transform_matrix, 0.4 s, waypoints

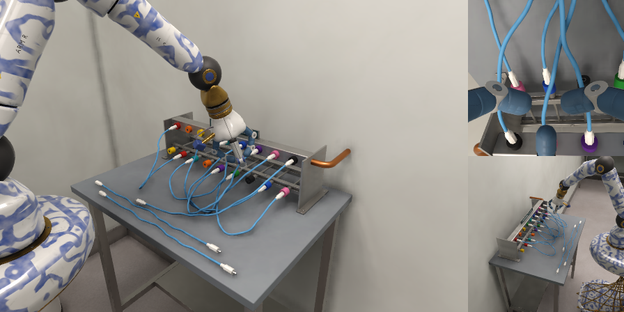R 558 -183 156, 33 -16 -93, 64 76 10, 28, tips 0 -22 133, 20 11 132, -19 11 133. Base. Camera -45 -648 511, 71 57 -41, 63 -78 0
matrix: -0.691 0.642 0.332 0.558 0.630 0.760 -0.157 -0.183 -0.353 0.101 -0.930 0.156; gripper: 0.028; thumb: 0.000 -0.022 0.133; index: 0.020 0.011 0.132; middle: -0.019 0.011 0.133
base: 0.000 0.000 0.000

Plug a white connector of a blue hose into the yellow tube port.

matrix: -0.935 0.230 0.270 0.503 0.216 0.973 -0.080 -0.029 -0.282 -0.016 -0.959 0.123; gripper: 0.029; thumb: 0.000 -0.022 0.132; middle: -0.020 0.011 0.132
